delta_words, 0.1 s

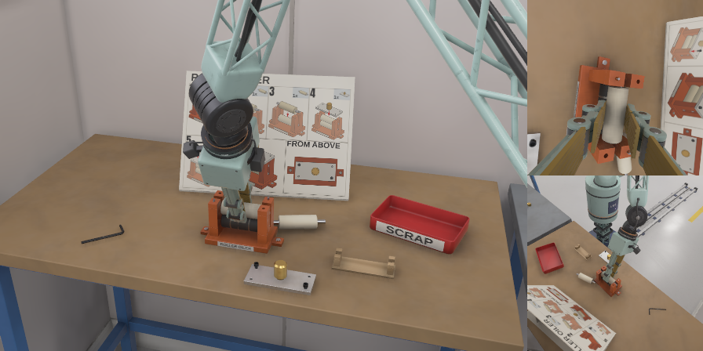R -46 635 1085, 7 87 50, 23 -50 84, 31. Camera 721, 0 46 89, 100 0 0

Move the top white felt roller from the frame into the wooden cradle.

R up 8 close 30
